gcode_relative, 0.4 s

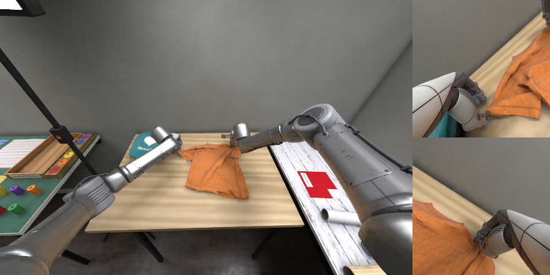R 822 -191 26, 2 -1 -100, 99 -14 2, 0, tips 19 52 131, 26 60 136, 6 55 134, -11 53 132. L 793 155 31, 2 0 -100, -98 18 -2, 26, tips 15 -30 134, 25 -72 136, 7 -72 135, -11 -72 131. Base. Camera 143 -2 675, 76 -2 -65, -3 -100 0

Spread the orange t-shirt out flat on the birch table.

T1 G91 G1 X0.0 Y0.0 Z0.0 A0.0 B0.0 C0.0 S0.5
T2 G91 G1 X0.1 Y-0.9 Z4.8 A0.0 B0.1 C1.5 S27.6
